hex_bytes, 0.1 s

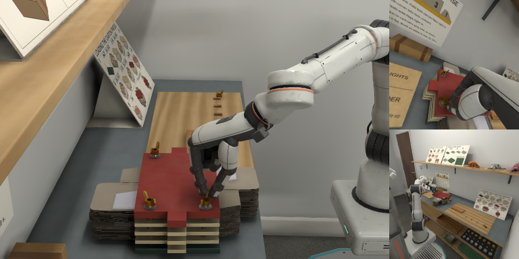R 36 610 1003, -8 100 1, -90 -8 42, 0, tips 22 56 177, 23 76 179, 9 63 91, -15 60 81, -31 59 74. Base. Camera 759, 0 42 91, 100 -1 0

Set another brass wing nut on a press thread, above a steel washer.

800800800800800800FFF7F37F280080281D801800800800800800800800800800800800800
